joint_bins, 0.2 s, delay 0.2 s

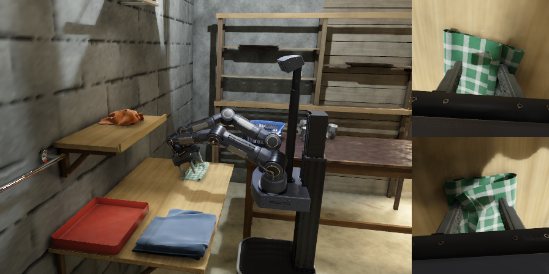R joints 4 63 24 53 -33 97 -67, 545 -153 29, -42 0 -91, -91 0 42, 56. L joints -13 71 9 41 -18 98 -66, 554 42 29, -42 0 -91, 91 -1 -42, 56. Torso joints 413. Base. Camera 177 1826 770, 15 -95 -27, -99 -16 2

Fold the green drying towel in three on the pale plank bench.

128 128 128 128 128 128 128 129 128 127 128 130 128 127 128 129 128 128 128 128
